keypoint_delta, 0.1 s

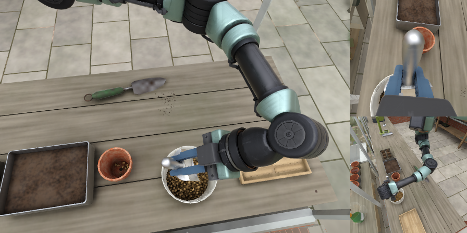R 9 434 96, -65 76 1, -10 -9 99, 17. Camera 693, 2 90 44, 100 -2 0

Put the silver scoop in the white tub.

R494524501503502513506505480
